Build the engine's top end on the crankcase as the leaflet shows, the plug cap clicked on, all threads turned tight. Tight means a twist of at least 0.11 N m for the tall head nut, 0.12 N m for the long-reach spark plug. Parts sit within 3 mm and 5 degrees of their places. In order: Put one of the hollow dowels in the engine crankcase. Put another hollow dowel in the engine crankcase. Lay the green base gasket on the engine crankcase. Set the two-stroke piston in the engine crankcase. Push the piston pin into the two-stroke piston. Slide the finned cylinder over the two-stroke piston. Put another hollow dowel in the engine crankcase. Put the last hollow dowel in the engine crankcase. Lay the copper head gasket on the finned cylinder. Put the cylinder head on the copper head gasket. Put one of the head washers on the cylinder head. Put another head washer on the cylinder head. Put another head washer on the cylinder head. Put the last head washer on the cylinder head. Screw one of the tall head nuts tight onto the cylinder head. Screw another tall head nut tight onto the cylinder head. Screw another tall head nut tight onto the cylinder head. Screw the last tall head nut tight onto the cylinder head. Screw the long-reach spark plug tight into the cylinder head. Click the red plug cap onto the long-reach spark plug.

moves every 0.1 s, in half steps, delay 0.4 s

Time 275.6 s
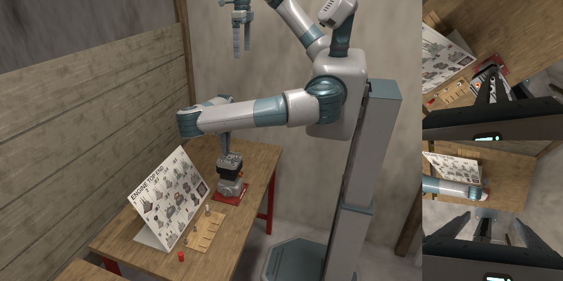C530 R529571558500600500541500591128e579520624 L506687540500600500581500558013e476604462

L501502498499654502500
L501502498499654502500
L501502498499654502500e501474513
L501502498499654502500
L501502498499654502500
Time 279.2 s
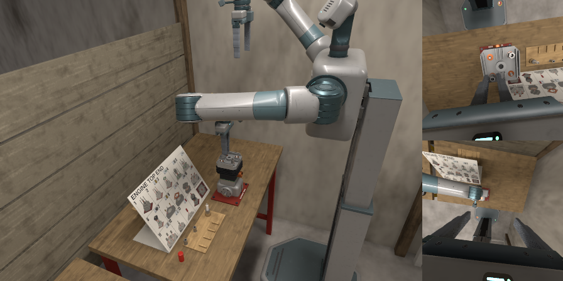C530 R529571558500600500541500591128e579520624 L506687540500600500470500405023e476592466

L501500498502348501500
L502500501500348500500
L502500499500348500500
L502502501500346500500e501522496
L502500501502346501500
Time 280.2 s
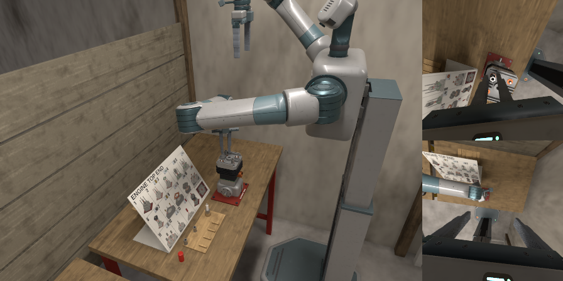C530 R528571558500600500541500591128e579520624 L506688540500600500600500506023e476601463

L502500499500346500500
L502502499502346501500e505530495
L502502499500354500500
L502502501500392500500
L502502501500436500500
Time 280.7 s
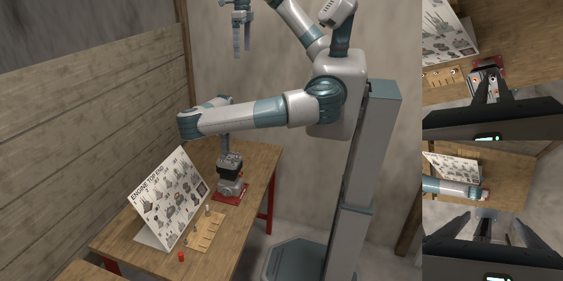C530 R528571558500600500541500591128e579520624 L506687540500600500538500592023e476606462

hold
hold
L502500499
L502500499500500500477
hold
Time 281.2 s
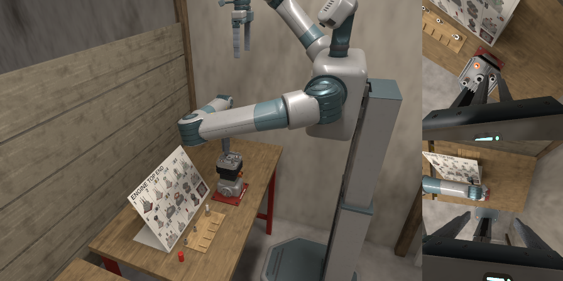C530 R528571558500600500541500591128e579520624 L506688540500600500464500593023e477611461

hold
hold
hold
hold
L502500499500544500500
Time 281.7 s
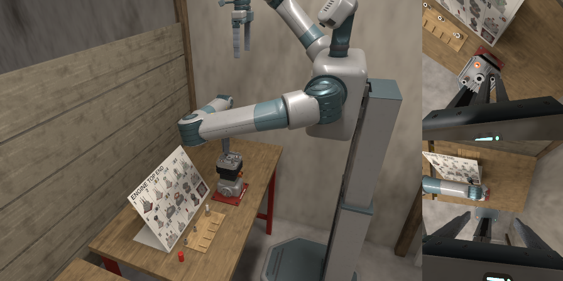C530 R529571558500600500541500591128e579520624 L506688540500600500462500592013e477611461

L502500499500590500500
L502502499500628500500e496472507
L502502499499644502500
L502502499499650502500
L502500499499652502500
L502500499500654500500e496468507
L502502499500654500500
L502502499498654499500
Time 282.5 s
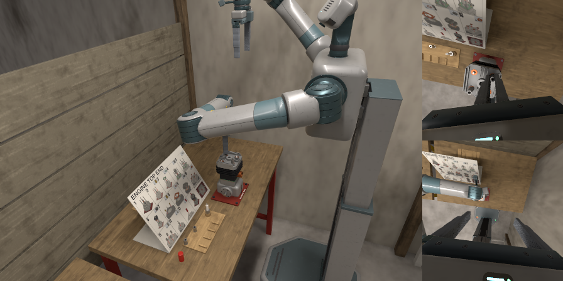C530 R528571558500600500541500591128e579520624 L506688540500600500515500599013e477608462

L502502499498654499500
L502502499498654499500e498474508
L501502498500654500500
L501502498500654500500
L501502498499654502500e499470510
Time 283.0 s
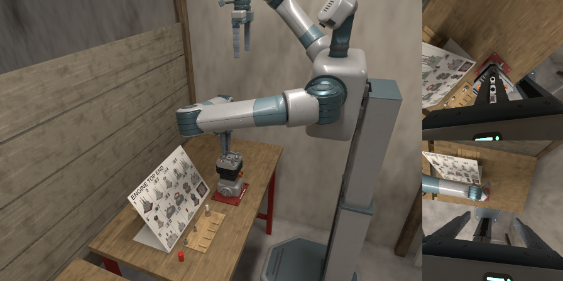C530 R528571558500600500541500591128e579520624 L506688540500600500587500549013e476603463

L501502498499652502500
L501502498499652502500
L501502498499654502500
L501502498499654502500
L501502498499654502500
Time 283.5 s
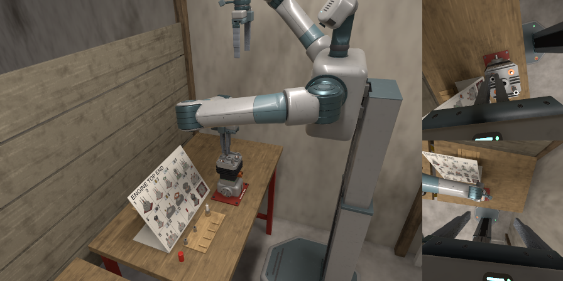C530 R529571558500600500541500591128e579520624 L506688540500600500582500443013e476598464

L501502498499654502500
L501502498499654502500e501478511
L501502498499654502500
L501502498499654502500
L501502498499654502500
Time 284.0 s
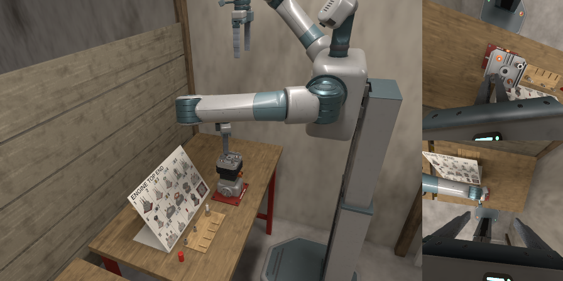C530 R529571558500600500541500591128e579520624 L506688540500600501495501400013e476594465

L501502498499654502500e503478513
L501502498499646502500
L501502498499608502500
L501502498499564502510
hold
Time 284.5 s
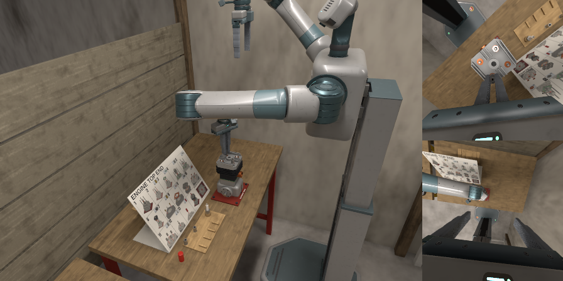C530 R529571558500600500541500591128e579520624 L506688540501600500412501452013e476590467

L502500501
hold
hold
hold
hold
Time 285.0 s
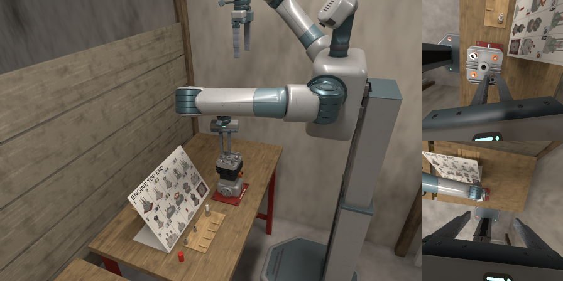C530 R528571558500600500541500591128e579520624 L505688540500600500401500517023e476587468

L502500499500454500500
L502500499500408500500
L502500499500370500500
L501502498500354500500e499516496
L502502499502350501500
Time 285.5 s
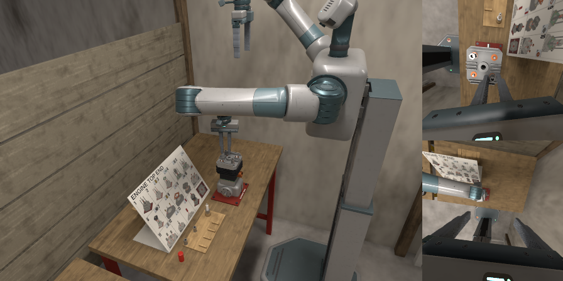C530 R528571558500600500541500591128e579520624 L506688540500600500402500518023e476587468

L502502499502348501500
L502500499502346501500
L502500499500346500500e500522494
L502502499500344500500
L502502499500346500500e501518498
